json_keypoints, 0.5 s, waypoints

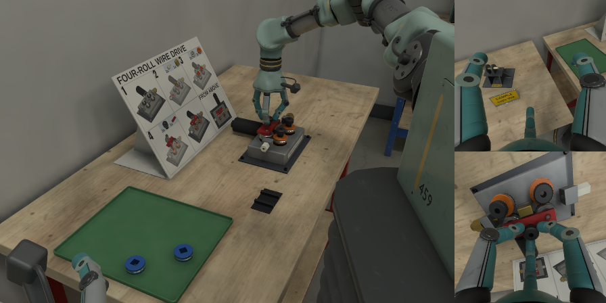R 248 -729 99, -1 1 -100, 96 29 -1, 25, tips 0 -20 147, 19 10 147, -17 11 147. L 503 145 305, 69 -54 -47, -42 -84 35, 142, tips 0 82 147, 71 -41 147, -71 -41 147. Base. Camera 319 345 624, 4 -86 -51, -100 -5 0
{"right": {"points": [249.7, -730.4, 218.6, 226.4, -735.8, 98.8, 269.6, -722.7, 98.3], "thumb": [0.0, -19.6, 146.5], "index": [19.2, 10.3, 146.5], "middle": [-17.4, 10.6, 146.9]}, "left": {"points": [420.1, 210.2, 361.2, 469.1, 76.9, 332.6, 537.4, 212.7, 276.4], "thumb": [0.0, 82.0, 146.6], "index": [71.1, -41.0, 146.5], "middle": [-71.1, -41.0, 146.5]}, "base": [0.0, 0.0, 0.000]}

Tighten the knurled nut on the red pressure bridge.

{"right": {"points": [248.9, -730.5, 218.4, 235.8, -726.4, 98.5, 261.1, -732.3, 98.3], "thumb": [0.0, -0.6, 136.5], "index": [-5.3, -2.8, 131.3], "middle": [5.6, -3.5, 131.2]}, "left": {"points": [420.1, 210.1, 361.1, 469.1, 76.9, 332.7, 537.5, 212.6, 276.3]}, "base": [-0.1, -0.1, 0.000]}
